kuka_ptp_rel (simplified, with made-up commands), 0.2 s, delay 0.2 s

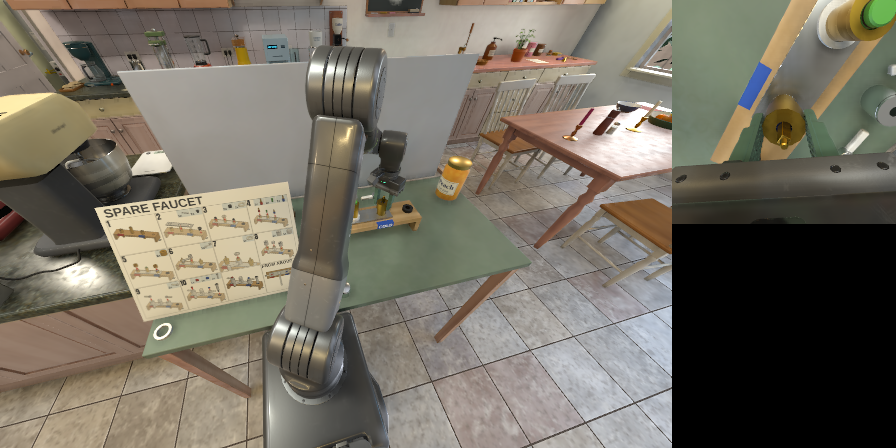R joints 32 39 79 0 62 22, 476 -333 129, 0 0 -100, 81 59 0, 41. Torso joints 540. Base. Head -14 46. Camera -90 -20 662, 68 -16 -72, -24 -97 0

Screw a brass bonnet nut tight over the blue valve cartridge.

PTP_REL {A1 -0.09, A2 -0.12, A3 0.26, A4 -0.20, A5 -0.43, A6 23.79}
GRIP(31.3)
